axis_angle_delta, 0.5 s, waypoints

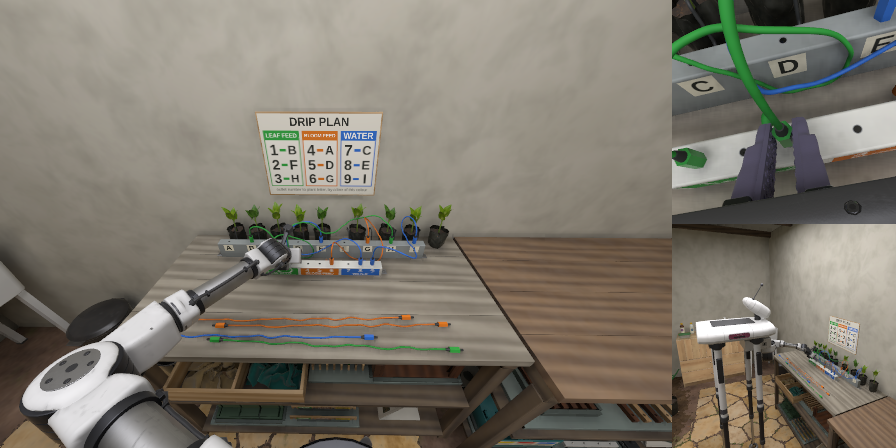R 859 167 877, 71 -2 -71, -2 -100 1, 15. Base. Head 0 34. Camera 258 0 1434, 83 0 -57, 0 -100 0

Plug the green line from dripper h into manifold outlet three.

position: 0.0 0.0 -1.2; rotation: 0.88 0.47 -0.03 1.2; gripper: 0.0
base: 0.0 0.0 0.0
head: 0.1 0.1
